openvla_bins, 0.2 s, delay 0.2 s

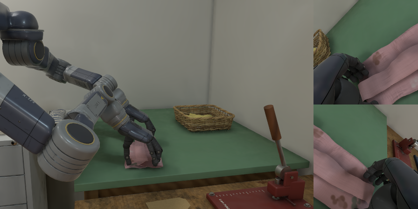R -47 174 922, 3 98 22, 99 -5 10, 63, tips 15 8 124, 21 86 125, 4 86 125, -13 86 122, -28 89 109. L -65 132 1111, 4 97 22, -100 5 -7, 53, tips 15 -13 124, 21 -81 125, 4 -81 125, -12 -81 121, -28 -84 109. Base. Camera 385, 2 -98 -21

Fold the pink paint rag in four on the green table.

129 128 128 128 128 128 189 128 127 128 128 129 128 128 129 128 128 129 128 129 129 127 130 127 128 128 128 128 179 127 131 128 128 126 128 128 126 128 128 126 128 128 126 128 128 128 128
